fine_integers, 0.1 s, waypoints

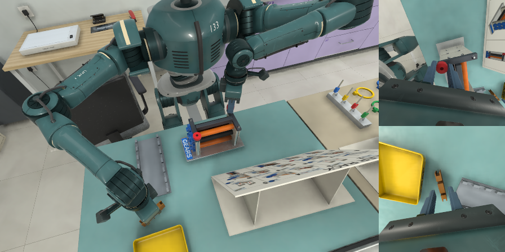R 506 -306 67, 0 -1 -100, -90 -44 0, 31. L 288 63 155, 0 0 -100, 85 -52 0, 27. Base. Camera 690 -193 661, -59 14 -80, 32 95 -7
50639,-30599,6719,26573,-16623,61,3052,28766,6270,15510,27389,15343,24,2683,0,0,0

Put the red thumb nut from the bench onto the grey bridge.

50638,-30601,6744,26573,-16622,61,3052,28737,6235,15367,27425,15280,30,2340,15,-23,-2
